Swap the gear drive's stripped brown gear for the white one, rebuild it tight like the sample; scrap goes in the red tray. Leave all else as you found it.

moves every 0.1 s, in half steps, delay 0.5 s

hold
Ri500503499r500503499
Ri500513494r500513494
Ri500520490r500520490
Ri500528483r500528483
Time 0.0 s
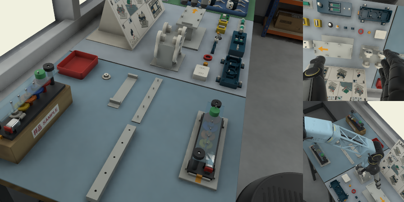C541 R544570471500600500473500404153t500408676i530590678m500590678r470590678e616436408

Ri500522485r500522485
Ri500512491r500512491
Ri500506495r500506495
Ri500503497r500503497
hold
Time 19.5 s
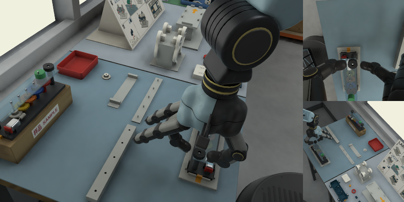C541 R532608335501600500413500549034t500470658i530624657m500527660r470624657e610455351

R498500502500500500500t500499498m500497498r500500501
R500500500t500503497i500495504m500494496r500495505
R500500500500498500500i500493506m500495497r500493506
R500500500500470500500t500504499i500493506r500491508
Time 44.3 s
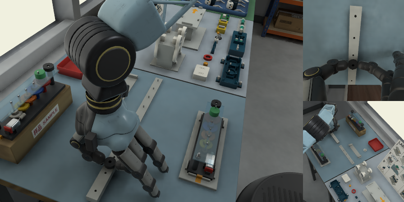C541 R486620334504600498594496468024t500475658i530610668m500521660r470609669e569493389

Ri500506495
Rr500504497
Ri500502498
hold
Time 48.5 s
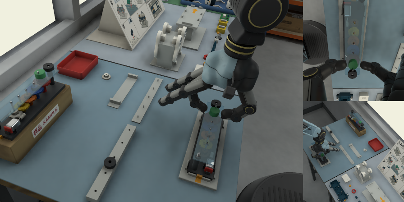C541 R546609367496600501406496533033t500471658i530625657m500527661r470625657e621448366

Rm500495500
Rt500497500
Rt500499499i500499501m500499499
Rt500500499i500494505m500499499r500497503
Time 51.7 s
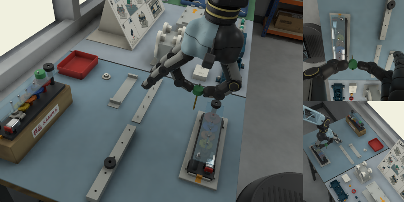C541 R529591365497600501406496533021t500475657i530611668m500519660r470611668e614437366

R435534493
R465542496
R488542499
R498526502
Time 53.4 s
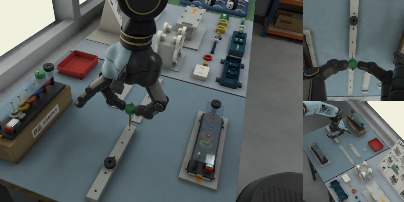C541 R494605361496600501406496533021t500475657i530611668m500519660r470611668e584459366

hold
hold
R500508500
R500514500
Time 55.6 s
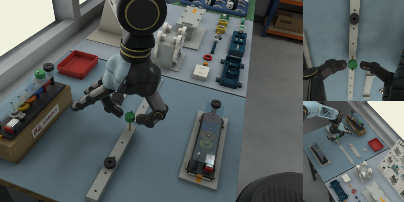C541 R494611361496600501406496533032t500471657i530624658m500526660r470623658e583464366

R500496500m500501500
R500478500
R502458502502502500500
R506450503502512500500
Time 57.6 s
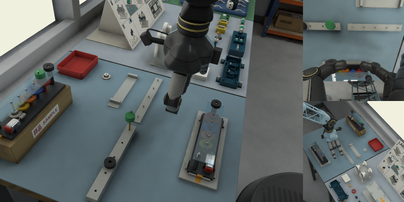C541 R524599368501600502544498590033t500471657i530625657m500527660r470624657e604449351

R552500513500574500500e533486507
R558500514500576500500e535484508
R554504514500568500500e531486507
R543510510500550500500
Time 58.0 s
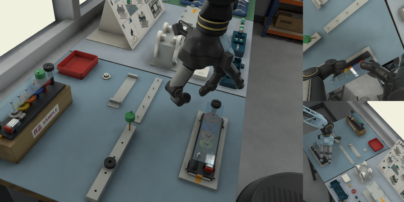C541 R534599370501600500587499549033t500471657i530625657m500527660r470624657e610446350

R525512505500528500500
R510506503
R502502502500502498500
R500500500
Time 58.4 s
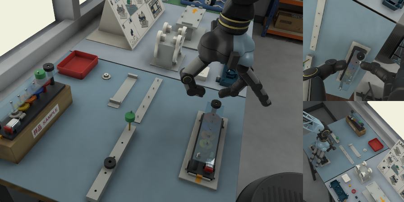C541 R545599373500600500600500495033t500471657i530625657m500527660r470624657e617443351

hold
R500508500500496500500
R500522500500494500500
R498532500500492500500
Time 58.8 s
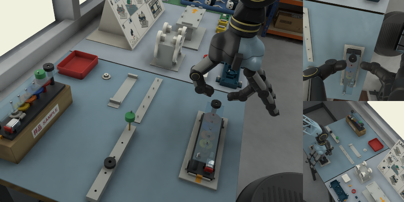C541 R550601374499600500597500477033t500471657i530625657m500527660r470624657e620442352

R498532502500490500500e469514495
R500524502500492500500
R500512500
hold
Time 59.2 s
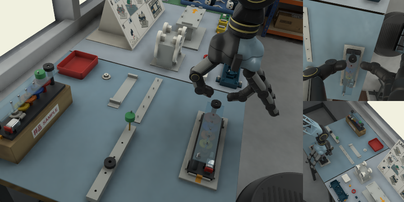C541 R550602374500600500598500479033t500471657i530625657m500527660r470624657e619442352

hold
Rt500504500m500496500
Rt500505501m500495500
Rm500495500
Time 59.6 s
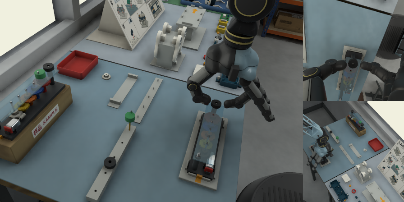C541 R549608375500600500599500484033t500471657i530625657m500527660r470624657e613445351

Rt500504500m500495500
Rt500498500m500495500
Rt500499499m500498499
Rt500502498i500496503m500495497r500496503
Rt500506497i500493506m500492495r500493506
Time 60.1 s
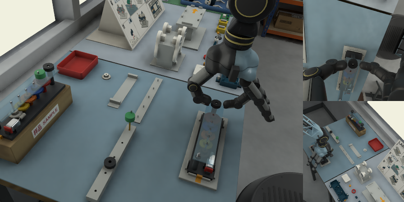C541 R550608375500600500599500484028t500473658i530625657m500524660r470624657e613445351

Rt500506497i500493506m500491495r500492506
Rt500507498i500492506m500490496r500492506
Rt500507498i500492506r500492506
Ri500492506m500490496r500492505
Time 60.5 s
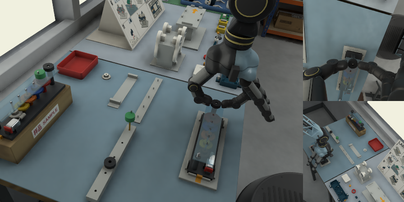C541 R550608375500600500599500484023t500474658i530624657m500520660r470624657e613445351

Rt500507497i500492505r500492505
Ri500492505m500489495r500492505
Ri500492505r500492505
Ri500492505r500492505
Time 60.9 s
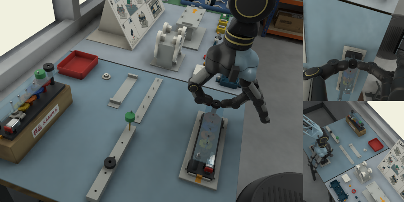C541 R550608375500600500599500484019t500476657i530615665m500519659r470615664e613445351

Ri500494503r500491504
R500500500500478500500
R500500502500440500500
R500500502500410500500i500497501r500498501
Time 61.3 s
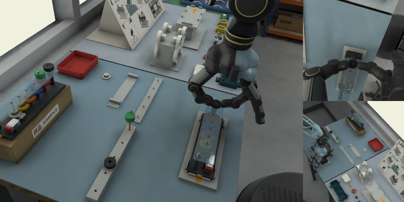C541 R550608375500600500599500484019t500477657i530606671m500519659r470605671e613445351

R500500502500400500500
R500500502500400500500i500496501
R498500502500400500500
R498500500500400500500
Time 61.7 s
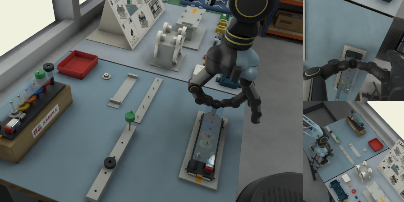C541 R550608375500600500600500496018t500477657i530599675m500518659r470595676e613445352

R498500500500402500500
R498500500500402500500
R498500500500400500500
R498500500500400500500e506500536
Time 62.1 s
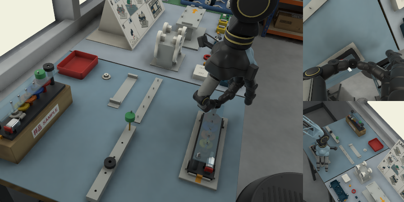C541 R550608375500600500577500564018t500477657i530595676m500518659r470594676e614444358

R498500500500402500500
R498500500500402500500
R500500500500400500500
R500500500500400500500
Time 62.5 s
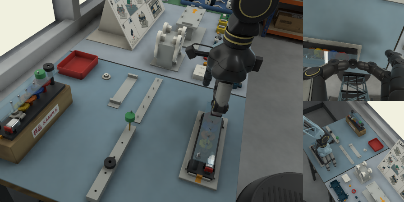C541 R549608375500600500514500599018t500477657i530594676m500518659r470594676e615444363

R498500500500402500500
R498502500500402500500
R500502500500400500500
R500502500500400500500e502506540
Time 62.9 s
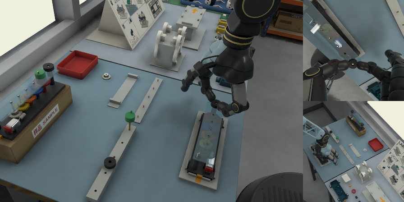C541 R549608375500600500444500583018t500477657i530594676m500518659r470594676e616444370

R500502498500402498500t500506498m500490496
R500500500500430498500t500503499m500495498
R500500500500468500500t500499500m500499500
R500502500500492500500m500501500
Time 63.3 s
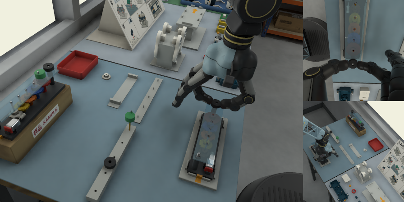C541 R549608375500600500403500524018t500477657i530594676m500518659r470594676e617444376

R500502500500500500500t500499500
R500502500500530500500t500499500m500501500
R500500500500570500500t500498500i500504498m500503500r500504498
R500500502500594500500t500494501i500509496m500507500r500509496
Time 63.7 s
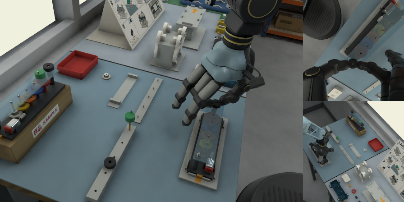C541 R549608375500600500406500465019t500477657i530594676m500519660r470594676e617445383

R500500502500600500500t500493501i500519490m500508500r500519490
R500500502500600500500i500518490m500505500r500520488
R500500500500600502500t500499500i500516490m500501500r500516489
R502500500500598502500t500501500i500513491r500512491
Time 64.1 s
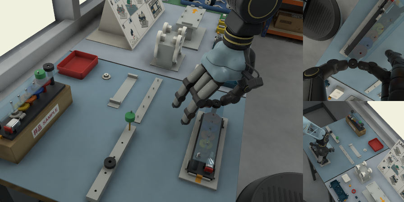C541 R549608375500600500402500478022t500475657i530594676m500521660r470594676e617445383

R502500500500598500500t500502500i500509493r500508493e497498476
R500500502500598500500
R500500502500600500500i500502498r500502498
R502498500500600500500r500503497
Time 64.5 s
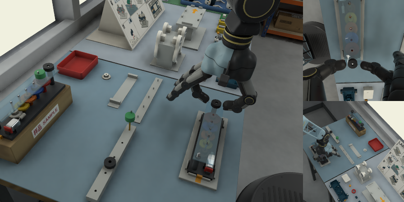C541 R549608375500600500413500549036t500469658i530613666m500528660r470614666e616444376

R502498498500598500500i500501499r500503497
R502500500500598500500r500505496
R502500500500598500500i500501499r500503497
R500500500500600500500
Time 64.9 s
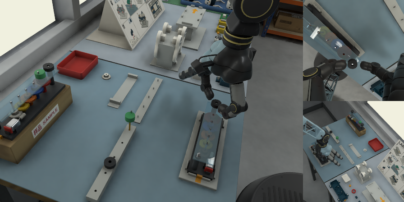C541 R549608375500600500469500595033t500470658i530623658m500527660r470620661e615444370

R500500498500600500500r500505496
R500500498500598500500t500501500m500499500r500505495
R502500498500598500500t500505500m500495500
R502500500500596500500t500508500m500492500
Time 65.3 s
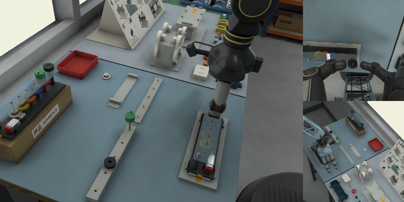C541 R549608375500600500541500591033t500471658i530624657m500527660r470620661e614444363

R500500500500566500500t500504500m500495500
R500500500502526500500t500498500m500495500
Rt500499499i500499501m500497499r500505496
Rt500503498i500494505m500493497r500502498
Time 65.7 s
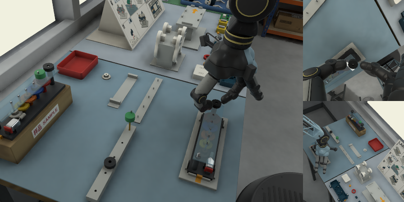C541 R549608375500600499592500540033t500471658i530625657m500526660r470621660e613444357

Rt500507497i500493506m500490495r500497502
R500500500500498500500t500506497i500492506r500493505
R500500500500468500500t500508497i500492506m500489495r500494505e502498520
R500500500500428500500i500492506r500497502
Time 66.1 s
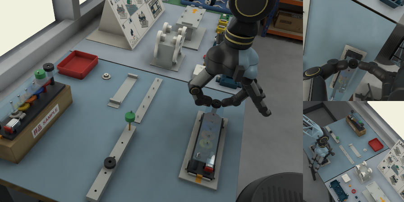C541 R550608375500600500600500502024t500474658i530625657m500521660r470619662e613444352

R498500502500404500500i500492505r500499501
R498500502500400500500i500492505
R498500502500402500500i500492505r500497502
R500500502500402500500i500492505m500489495r500498501
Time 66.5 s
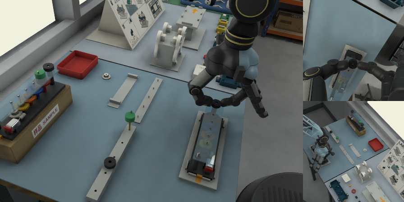C541 R550608375500600500600500505020t500476657i530617663m500519659r470611668e613444352

R500500500500400500500i500492505
R498500500500400500500i500493503r500498501
R498500500500402500500r500496502
R498502500500402500500
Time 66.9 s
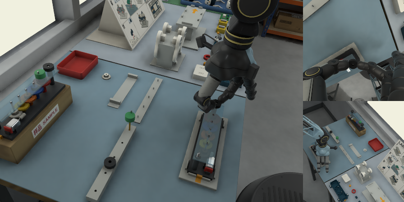C541 R549608375500600500574500567019t500476657i530607670m500519659r470609669e614444358

R498502500500402500500i500498501r500496502
R498500500500402500500i500498501r500496502
R500500500502402500500r500496502e504504536
R500502500502400500500r500496502
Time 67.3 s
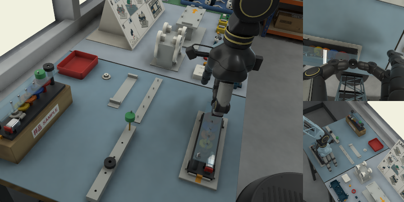C541 R549608375500600500510500600019t500477657i530598675m500519659r470606671e615444364

R498502500500400500500
R498502498500402498500r500497501
R500502500500402498500
R500502500500402500500r500497501
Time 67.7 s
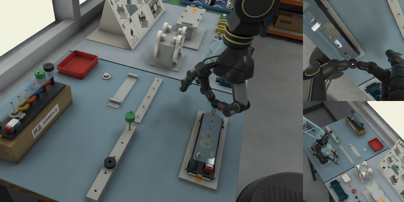C541 R549608375500600500441500581019t500477657i530595676m500519659r470601674e616444370

R500502500500406500500t500505498m500491496
R500502500500436500500t500502500m500496499r500500501
R500502500500474500500t500499500m500499500r500501500
R500502500500494500500m500501500
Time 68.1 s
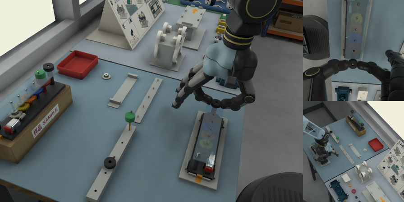C541 R549608375500600501402500520019t500477657i530595676m500519659r470597675e616445377

R500502500500504500500t500499500
R500502500500538500500t500499500m500501500
R500500500498578500500t500497500m500503500
R500500500498598500500t500494501i500508496m500507500r500508495
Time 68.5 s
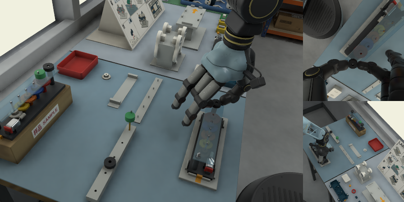C541 R549608375500600500407500464020t500476658i530595676m500519660r470596676e617445383

R500500502500602500500t500494501i500517491m500507500r500516491
R500500502500600500500t500497500i500517491m500504500r500520487
R500500500500600500500t500500499i500516489r500516489
R502500502500600500500t500501500i500514489r500513490
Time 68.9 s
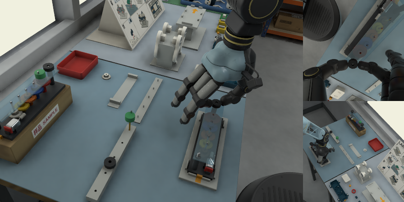C541 R549608375500600500402500481023t500474657i530595676m500521660r470597676e617445382

R500500500500598500500i500511491e497498476
R500500500500598500500r500505496
R502500502500600500500i500503497r500502498
R502500500500600500500i500502499
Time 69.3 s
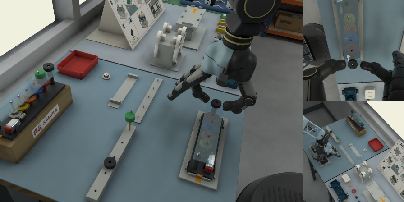C541 R549608375500600500415500553035t500469658i530611668m500527660r470613666e616444375

R502500500500600500500r500501499
R500500500500598500500
R502498498500598500500
R502498498500598500500
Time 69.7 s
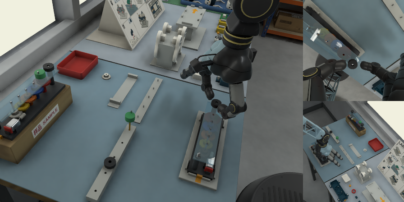C541 R549608375500600500473500596034t500470658i530623658m500527660r470623658e615444369

R502500500500600500500
R500502500500600500500t500502500m500498500
R500500500500598500500t500506500m500495500
R500500498500592500500t500509500m500491500e497502474
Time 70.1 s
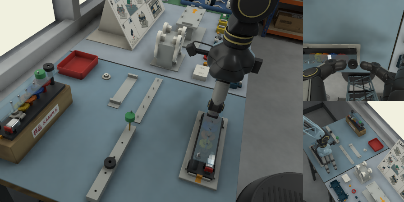C541 R549608375500600500545500589034t500470658i530625657m500527660r470625657e614444363

R500500498502558500500t500504500m500495500
Rt500498500m500495500
R502500502500502500500t500499499i500499501m500497498r500499501
Rt500502498i500496504m500493497r500494505
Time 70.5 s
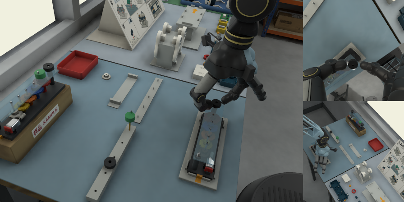C541 R549608375500600499594500535032t500471658i530625657m500526660r470625657e613444356

R500500500t500504497i500493506m500493496r500493506
Rt500503499i500491507m500496498r500492506
R500500500500492500500t500504499i500490507m500496498r500492506
R500500502500458500500i500494504m500496499r500492506
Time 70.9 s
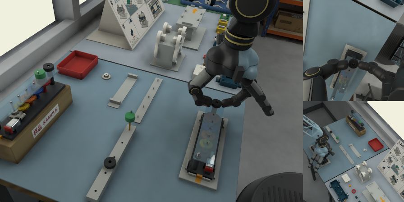C541 R549608375500600500600500501023t500475658i530625657m500521660r470625657e613444352

R498500502500422500500i500499501r500492505
R498498502500404500500m500495498r500492505
R498498502500400500500t500504499i500503498m500493497r500492505
R498500502500400500500t500505498m500491496r500492505
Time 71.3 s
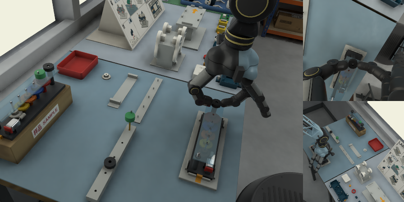C541 R550608375500600500600500501021t500475657i530614666m500520659r470617663e613444352

R498500500500400500500t500506498i500499500m500490496r500492505
R500500500500400500500t500506497m500489495r500493503
R498500500500402500500i500497502e504500534
R498500500500402500500i500494503r500497501
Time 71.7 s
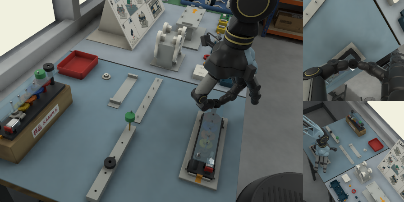C541 R549608375500600500584500555021t500476657i530609670m500520660r470607670e614444356

R498500500500400500500r500498501
R500500500500400500500i500497502r500498501
R498500500500402500500i500496502
R498500500500402500500
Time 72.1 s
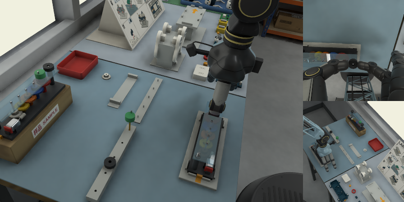C541 R549608375500600500525500597020t500476657i530608670m500519660r470598675e614444362

R498500500500400500500i500498501
R500500498500400500500i500498501e504504536
R500500498500402500500
R500500498500402500500
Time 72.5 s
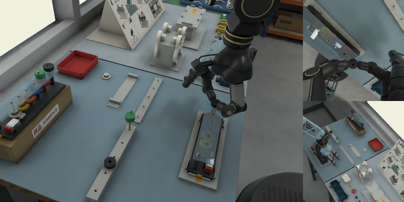C541 R549608375500600500453500588020t500476657i530603673m500519660r470595676e615444369

R500500498500402500500
R500500500500410500500t500504498m500492496
R500500500500444500500t500501499m500498499
R500500500500478500500t500499500m500501500
